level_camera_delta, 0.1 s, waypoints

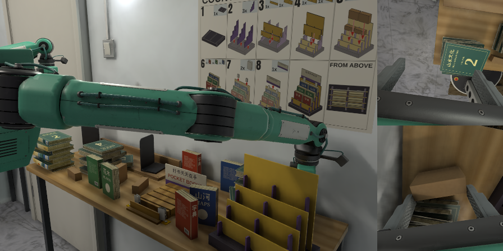R 335 432 830, 0 100 0, -35 0 -94, 82. L -637 186 1415, 1 100 1, 73 0 -69, 110. Base. Camera 1283, 0 24 97, 100 1 0

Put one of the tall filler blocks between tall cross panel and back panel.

R501482501500500501494 L500500500499500501500 B500500500
